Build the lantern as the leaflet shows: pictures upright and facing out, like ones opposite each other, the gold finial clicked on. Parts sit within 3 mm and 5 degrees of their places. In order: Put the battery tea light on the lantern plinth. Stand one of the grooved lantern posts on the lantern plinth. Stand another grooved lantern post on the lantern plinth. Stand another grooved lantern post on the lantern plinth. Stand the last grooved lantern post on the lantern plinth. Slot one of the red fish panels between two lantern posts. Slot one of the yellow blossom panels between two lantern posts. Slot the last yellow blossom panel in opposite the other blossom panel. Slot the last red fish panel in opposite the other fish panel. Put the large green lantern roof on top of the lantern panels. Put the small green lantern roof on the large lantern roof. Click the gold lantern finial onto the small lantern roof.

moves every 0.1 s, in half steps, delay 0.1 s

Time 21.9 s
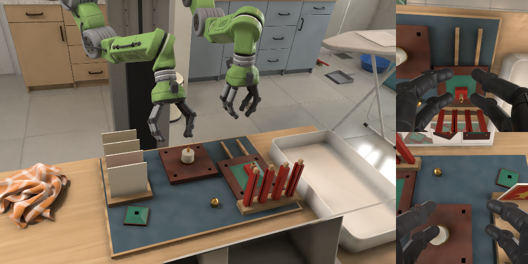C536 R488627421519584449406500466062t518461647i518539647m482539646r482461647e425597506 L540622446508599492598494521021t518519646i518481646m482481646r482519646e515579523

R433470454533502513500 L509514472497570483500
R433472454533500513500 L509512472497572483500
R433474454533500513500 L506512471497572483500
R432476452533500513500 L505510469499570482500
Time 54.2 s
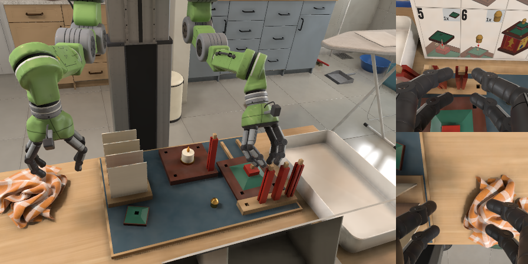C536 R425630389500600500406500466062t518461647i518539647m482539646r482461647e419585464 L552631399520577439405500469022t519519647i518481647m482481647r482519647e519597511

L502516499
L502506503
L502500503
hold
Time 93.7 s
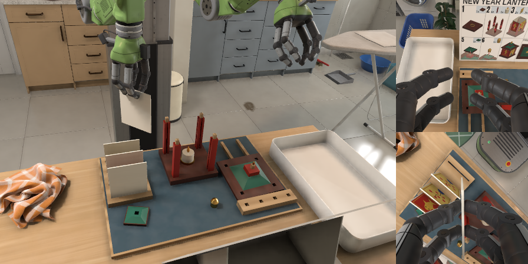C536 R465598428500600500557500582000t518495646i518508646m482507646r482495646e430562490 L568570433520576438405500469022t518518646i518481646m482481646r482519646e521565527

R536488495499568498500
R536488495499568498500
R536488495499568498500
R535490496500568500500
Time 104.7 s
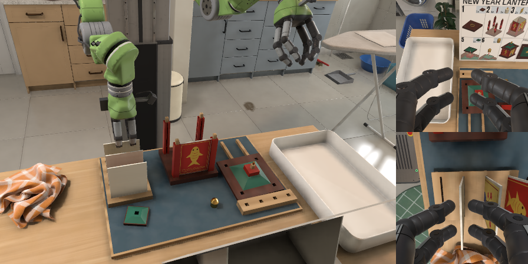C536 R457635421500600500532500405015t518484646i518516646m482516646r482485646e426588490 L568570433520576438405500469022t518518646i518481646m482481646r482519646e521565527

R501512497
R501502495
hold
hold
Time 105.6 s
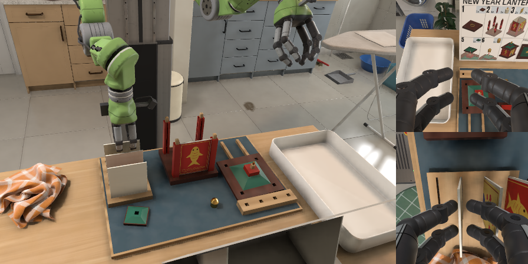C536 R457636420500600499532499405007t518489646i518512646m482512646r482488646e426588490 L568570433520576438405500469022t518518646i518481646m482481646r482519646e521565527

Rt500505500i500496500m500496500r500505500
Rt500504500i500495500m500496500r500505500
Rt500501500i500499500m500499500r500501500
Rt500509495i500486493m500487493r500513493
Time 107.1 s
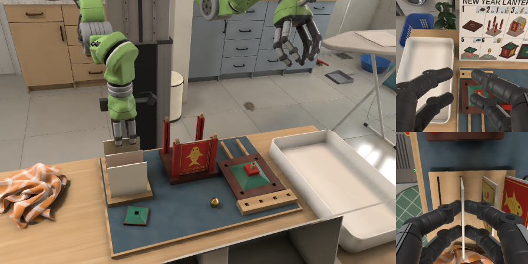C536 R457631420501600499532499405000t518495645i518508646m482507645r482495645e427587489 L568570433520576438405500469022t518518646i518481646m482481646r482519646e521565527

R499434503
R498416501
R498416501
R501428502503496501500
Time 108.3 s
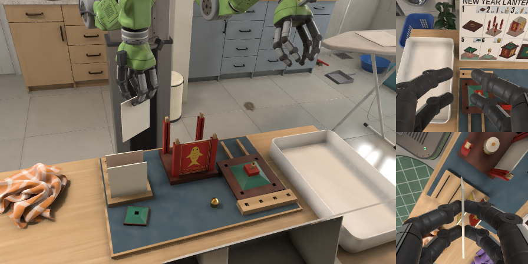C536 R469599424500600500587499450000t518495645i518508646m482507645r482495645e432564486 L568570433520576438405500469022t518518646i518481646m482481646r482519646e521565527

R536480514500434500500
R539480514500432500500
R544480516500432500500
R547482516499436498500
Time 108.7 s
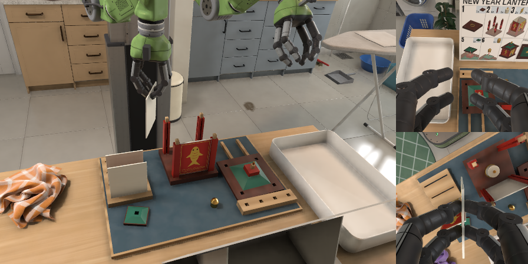C536 R478595427500600500600500499000t518495645i518508646m482507645r482495645e436558486 L568570433520576438405500469022t518518646i518481646m482481646r482519646e521565527

R545488517499446498500
R542494517500456500500
R532504511500476500500
R521512508
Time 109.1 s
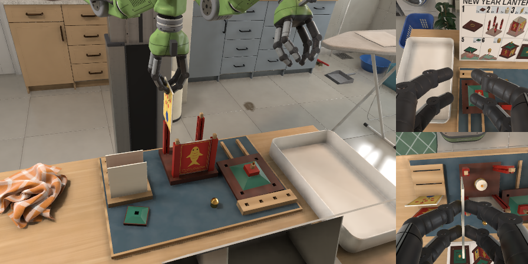C536 R487594429500600500595500531000t518495645i518508646m482507645r482495645e440556486 L568570433520576438405500469022t518518646i518481646m482481646r482519646e521565527

R510508506
R499502503499500498500
R497498502
R497498502e494458506
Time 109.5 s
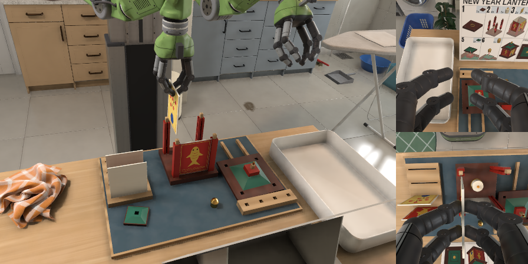C536 R489596430501600499595500531000t518495645i518508646m482507645r482495645e441558486 L568570433520576438405500469022t518518646i518481646m482481646r482519646e521565527

hold
hold
R496508500502498499500
R495516499503496498500
R496520500e499506498
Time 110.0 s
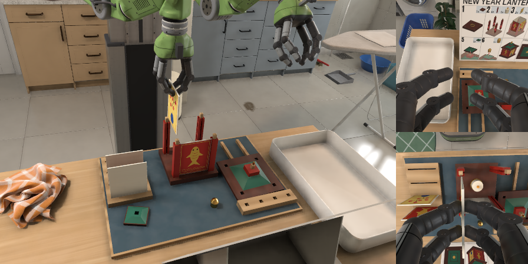C536 R489597430501600501595499532000t518495645i518508646m482507645r482495645e440559485 L568570433520576438405500469022t518518646i518481646m482481646r482519646e521565527

R497518502e500504500
R497512502e500504500
hold
hold
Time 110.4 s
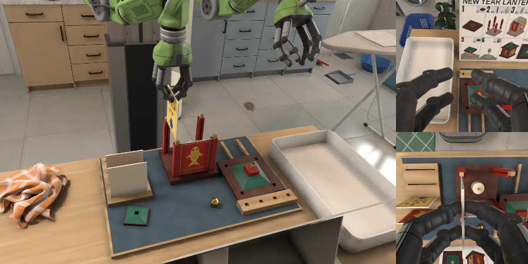C536 R488600430501600501594498533000t518495645i518508646m482507645r482495645e440559486 L568570433520576438405500469022t518518646i518481646m482481646r482519646e521565527

hold
R499500503
R499504503
R499508503
R497508502
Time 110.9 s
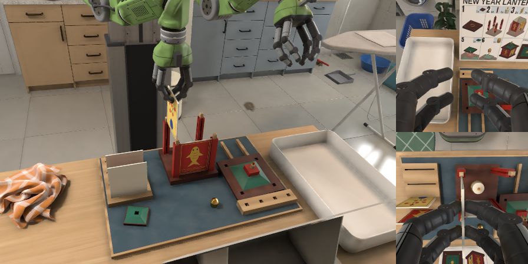C536 R489601430501600501594498533000t518495645i518508646m482507645r482495645e440560486 L568570433520576438405500469022t518518646i518481646m482481646r482519646e521565527

R497508502
R498506501
R499504503
hold
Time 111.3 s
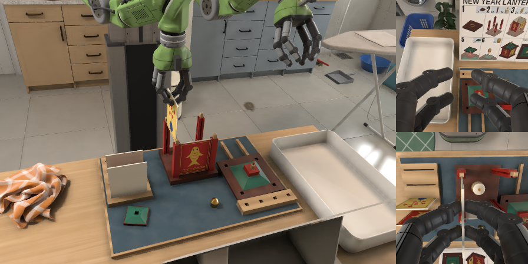C536 R489603430502600501594498533000t518495645i518508646m482507645r482495645e440561486 L568570433520576438405500469022t518518646i518481646m482481646r482519646e521565527

hold
hold
R498516501
R498536501
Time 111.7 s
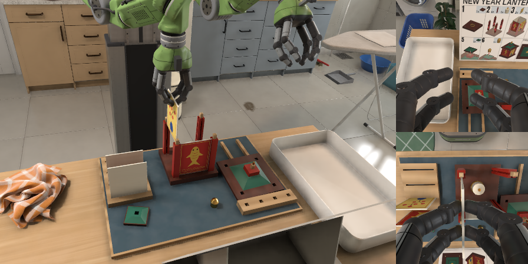C536 R489605430501600501594498533000t518495645i518508646m482507645r482495645e440562486 L568570433520576438405500469022t518518646i518481646m482481646r482519646e521565527

R497548502
R497552502
R498552501
R498552501
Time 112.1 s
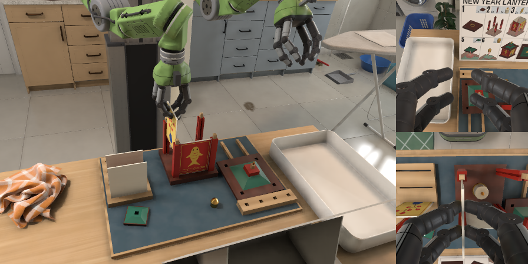C536 R489616430501600501594498533000t518495645i518508646m482507645r482495645e439568487 L568570433520576438405500469022t518518646i518481646m482481646r482519646e521565527

R498554501
R497554502
R497544502
R498534501
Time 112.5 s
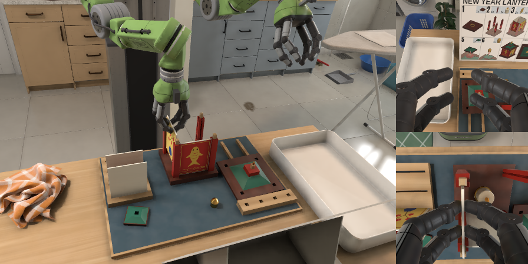C536 R488627430501600501594498533000t518495645i518508646m482507645r482495645e438573488 L568570433520576438405500469022t518518646i518481646m482481646r482519646e521565527

R498522501t500521487i500467478r500529481
R498516504
hold
hold
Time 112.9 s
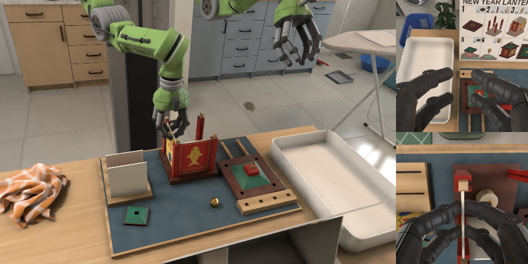C536 R488631430501600501594498533000t518495645i518508646m482507645r482495645e438575488 L568570433520576438405500469022t518518646i518481646m482481646r482519646e521565527

R498498501
hold
Rt500516491i500474485m500476487r500523487
Rt500506497i500490496m500491496r500508496
Rt500499500i500501500m500501500r500499500
Rt500499500m500501500r500499500
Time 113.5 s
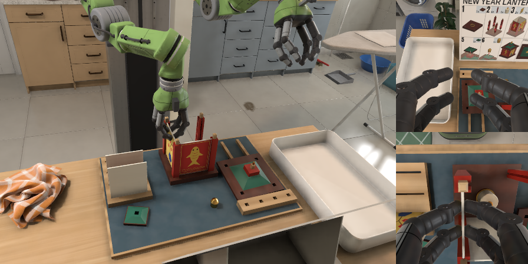C536 R488631430501600501594498533000t518493646i518509646m482509646r482493646e438575488 L568570433520576438405500469022t518518646i518481646m482481646r482519646e521565527

Rt500499500i500502500m500501500r500499500
Rt500498499i500502499m500502499r500499499
Rt500494500i500505500m500505500r500494500
Rt500493500i500505500m500506500r500493500
Rt500495501m500505501
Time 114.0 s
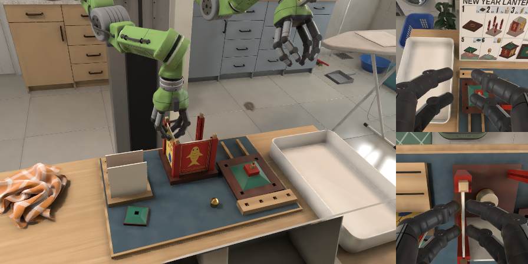C536 R488631430502600501594498533010t518487646i518514646m482513646r482488646e438575488 L568570433520576438405500469022t518518646i518481646m482481646r482519646e521565527

Rm500502501r500497501
R498496501
R498478501t500499500
R498462501
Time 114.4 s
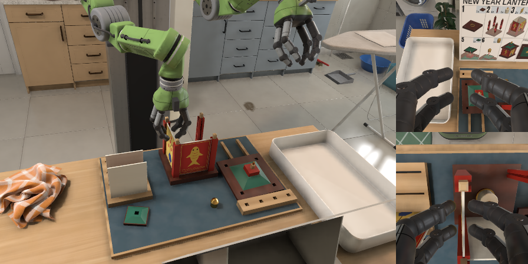C536 R488630430502600501594498533014t518485647i518515646m482516647r482485647e438574488 L568570433520576438405500469022t518518646i518481646m482481646r482519646e521565527

R495460499500492500500i500500501
R488466495501482502500
R476472487501466502500
R465478477500452500500
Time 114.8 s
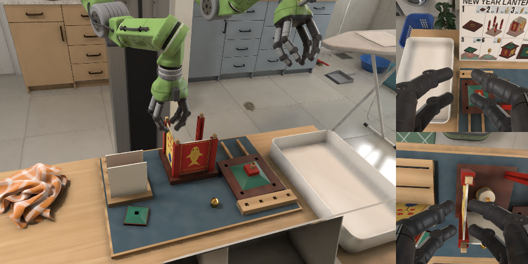C536 R486622428501600501589499546015t518484646i518516647m482516647r482485647e438571487 L568570433520576438405500469022t518518646i518481646m482481646r482519646e521565527

R458486472500440500500
R455490471498432501500
R455492471498430501500
R456496473498428501500
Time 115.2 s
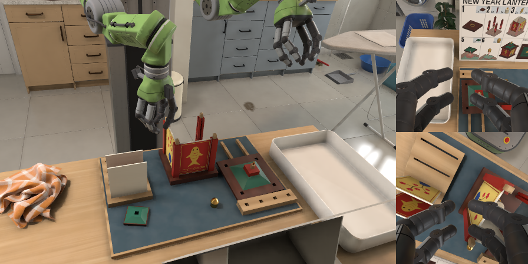C536 R477620421501600501557499582015t518484646i518516647m482516647r482485647e435568485 L568570433520576438405500469022t518518646i518481646m482481646r482519646e521565527

R456498473498428501500
R457500470498428501500
R456502468498430501500
R454506469498430501500
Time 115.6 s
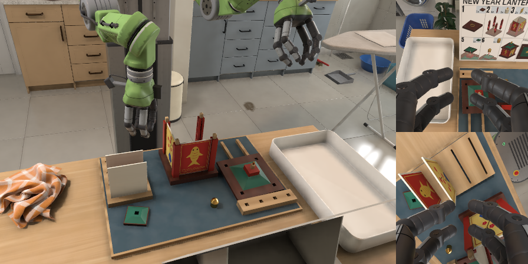C536 R468620414500600501507499600015t518484646i518516647m482516647r482485647e432565482 L568570433520576438405500469022t518518646i518481646m482481646r482519646e521565527

R452510470500436500500
R455514471500448500500
R466520478498470501500e491488489 Le501502497
R477522488498488501500
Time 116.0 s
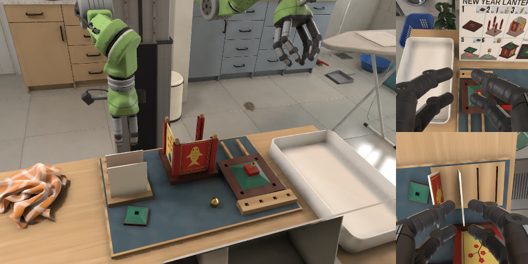C536 R459624408500600501469499595015t518484646i518516647m482516647r482485647e430563479 L568570433520576438405500469022t518518646i518481646m482481646r482519646e521565527

R489512497
hold
hold
hold
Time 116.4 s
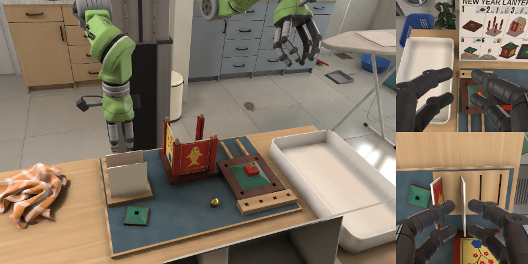C536 R457625407500600500468499595015t518484646i518516647m482516647r482485647e429563479 L568570433520576438405500469022t518518646i518481646m482481646r482519646e521565527

R498500501
R499508503
R499524505499500498500
R500534507
R499536505
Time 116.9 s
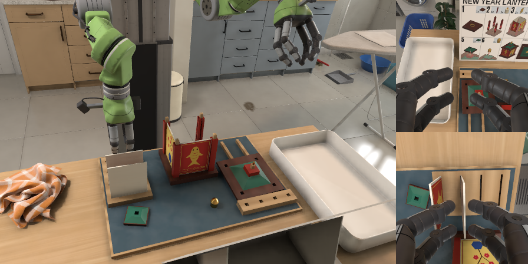C536 R457629408500600500468500595015t518484646i518516647m482516647r482485647e429565480 L568570433520576438405500469022t518518646i518481646m482481646r482519646e521565527

R499534505
R498528504
R500518500
R501508495
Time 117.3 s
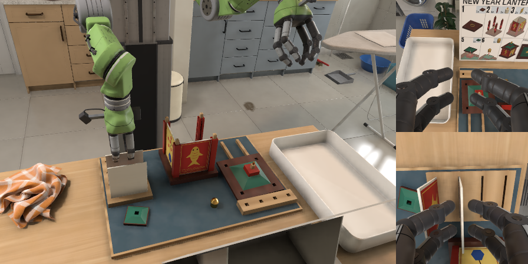C536 R457636408500600500468500595015t518484646i518516647m482516647r482485647e429568480 L568570433520576438405500469022t518518646i518481646m482481646r482519646e521565527

R501500495
R499498498
hold
Rt500502500i500496500m500497500r500503500
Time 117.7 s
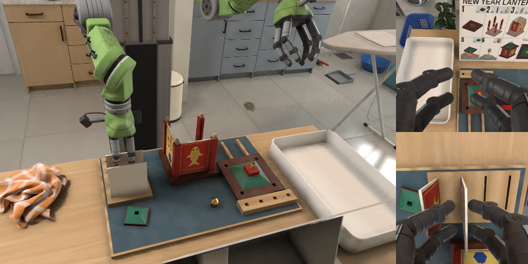C536 R458637407500600500468500595015t518484646i518516647m482516647r482485647e429567479 L568570433520576438405500469022t518518646i518481646m482481646r482519646e521565527

Rt500505500i500494500m500495500r500505500
Ri500494500m500495500r500505500
Rt500505500i500494499m500495500r500505500
Rt500505500i500494499m500495500r500505500
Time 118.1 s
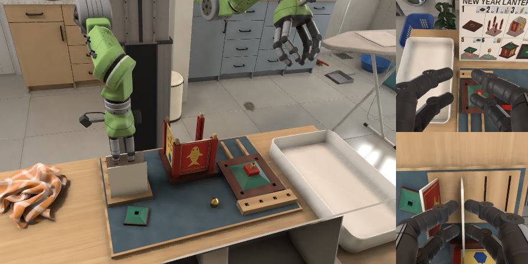C536 R458636407500600500468500595003t518490646i518509647m482510647r482490647e429567479 L568570433520576438405500469022t518518646i518481646m482481646r482519646e521565527

Rt500505500i500495500m500495500r500506500
Rt500500499i500498499m500499499r500502499
Rt500509496i500485493m500486493r500514493
Rt500517490i500473484m500474485r500526484
